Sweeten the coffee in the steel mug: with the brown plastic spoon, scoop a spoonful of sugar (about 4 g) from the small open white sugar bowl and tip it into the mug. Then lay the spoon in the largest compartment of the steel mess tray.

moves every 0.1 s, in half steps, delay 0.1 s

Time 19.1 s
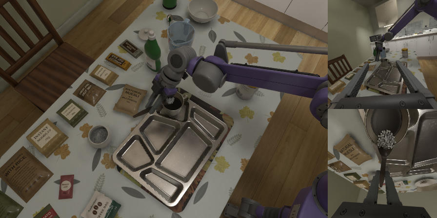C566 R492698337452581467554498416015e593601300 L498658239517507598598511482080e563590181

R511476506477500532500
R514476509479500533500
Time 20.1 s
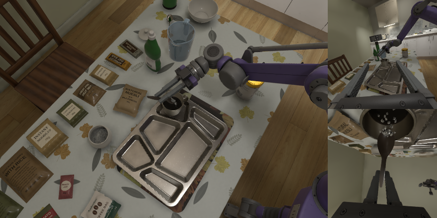C566 R501687343419523446556498417015e597611316 L498658239517507598598511482080e563590181

R515494511486500521500
R510496508491500514500
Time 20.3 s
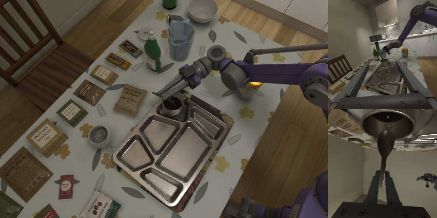C566 R503685344418512445556498417015e596614319 L498658239517507598598511482080e563590181

R506498503495500507500
hold
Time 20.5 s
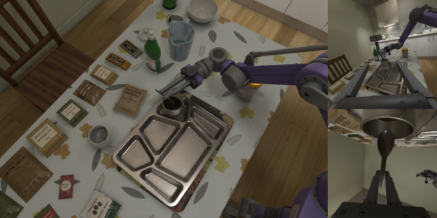C566 R504685345417507444556498417015e596616320 L498658239517507598598511482080e563590181

hold
R500500500
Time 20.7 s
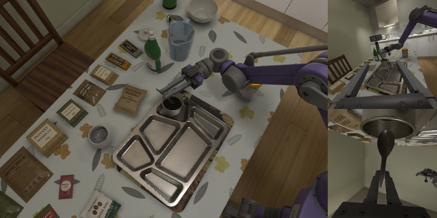C566 R504685345417506444556498417015e596616320 L498658239517507598598511482080e563590181

hold
R499498499500500497500
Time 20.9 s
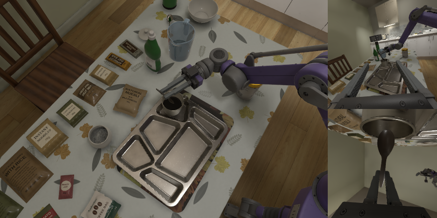C566 R504685345417506444556498417015e596616320 L498658239517507598598511482080e563590181

R494494497505500493500
R488488492509500486500
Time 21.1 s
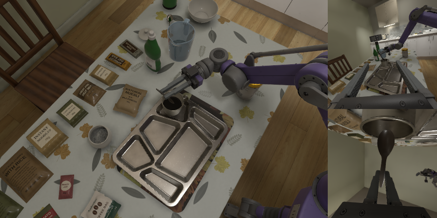C566 R503685345417509444556498417015e597614319 L498658239517507598598511482080e563590181

R481484488514500479500
R484484479515500475500
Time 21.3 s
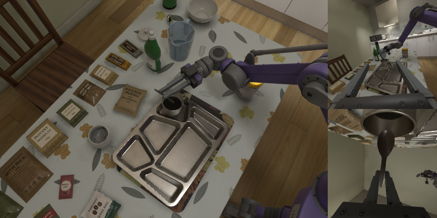C566 R502683344418515445556498417015e597610315 L498658239517507598598511482080e563590181

R490492468517498471500
R501504456520498468500
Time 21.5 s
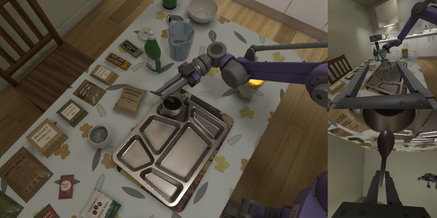C566 R500682341420526446556498417015e599604311 L498658239517507598598511482080e563590181

R512518445520498468500
R524528435520496468500
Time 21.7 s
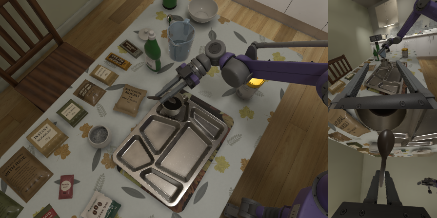C566 R501683336424539448556498417015e600599305 L498658239517507598598511482080e563590181

R530536426520494468500
R535542422520494468500
